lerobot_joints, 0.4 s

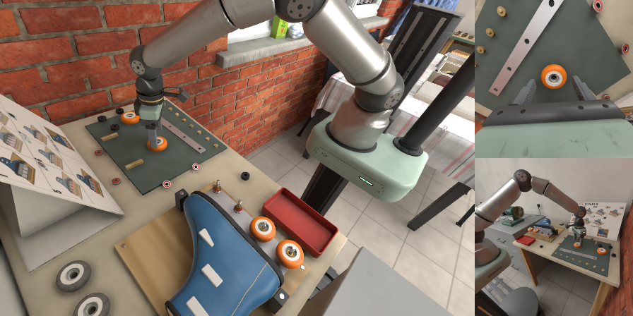R joints 26 54 -27 81 28 52 -20, 486 -419 54, 0 0 -100, 65 76 0, 74. Torso joints 525. Base. Camera 761 102 526, -59 -43 -69, -69 71 14
{"j1.pos": 26.5, "j2.pos": 53.8, "j3.pos": -27.1, "j4.pos": 80.7, "j5.pos": 27.8, "j6.pos": 52.3, "j7.pos": -20.4, "grip.pos": 68, "t1.pos": 525.1, "forward.pos": 0.0, "left.pos": 0.0, "turn_left.pos": 0.0}

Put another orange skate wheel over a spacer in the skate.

{"j1.pos": 26.8, "j2.pos": 55.0, "j3.pos": -26.5, "j4.pos": 80.8, "j5.pos": 28.1, "j6.pos": 51.0, "j7.pos": -20.6, "grip.pos": 68, "t1.pos": 525.0, "forward.pos": 0.0, "left.pos": 0.2, "turn_left.pos": 0.0}
